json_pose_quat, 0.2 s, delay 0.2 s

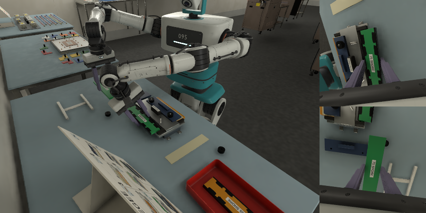R 486 -205 957, 0 0 -100, 97 -22 0, 49. L 495 49 894, -41 10 -91, 88 -21 -42, 48. Base. Camera 914 506 1404, -62 -52 -59, -65 76 0
{"right": {"position": [0.486, -0.205, 0.957], "rotation": [0.002, -0.782, -0.623, 0.001], "gripper": 0.049}, "left": {"position": [0.495, 0.049, 0.894], "rotation": [0.169, -0.766, -0.606, 0.134], "gripper": 0.048}, "base": [0.000, 0.000, 0.000]}

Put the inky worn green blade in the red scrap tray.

{"right": {"position": [0.486, -0.205, 0.958], "gripper": 0.043}, "left": {"position": [0.495, 0.049, 0.907], "rotation": [0.170, -0.766, -0.606, 0.133], "gripper": 0.043}}
